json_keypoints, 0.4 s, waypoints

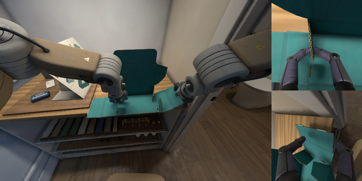R 474 -222 74, 59 -15 -80, -80 -24 -55, 65, tips 0 -41 147, 0 41 146. L 494 97 16, 48 5 -88, 20 -98 6, 0, tips 0 -3 142, 0 -17 142. Base. Head 1 40. Camera 121 0 414, 76 1 -65, 2 -100 0
{"right": {"points": [403.4, -203.6, 169.2, 507.9, -211.6, 96.9, 439.4, -231.6, 50.4], "thumb": [0.0, -40.6, 146.6], "index": [0.0, 41.2, 146.4]}, "left": {"points": [436.8, 92.0, 121.0, 496.2, 87.6, 16.3, 492.3, 107.2, 15.2], "thumb": [0.0, -2.9, 141.8], "index": [0.0, -17.3, 142.3]}, "base": [0.0, 0.0, 0.000], "head": [0.015, 0.702]}

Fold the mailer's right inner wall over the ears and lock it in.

{"right": {"points": [398.0, -194.3, 225.2, 504.3, -197.2, 156.1, 440.3, -215.2, 107.5], "thumb": [0.0, -40.7, 146.6], "index": [0.0, 38.2, 147.4]}, "left": {"points": [436.9, 93.3, 107.5, 494.7, 88.1, 2.0, 490.9, 107.7, 0.9], "thumb": [0.0, -8.5, 139.4], "index": [0.0, -4.7, 140.0]}, "base": [-0.1, -0.2, 0.000], "head": [0.013, 0.703]}
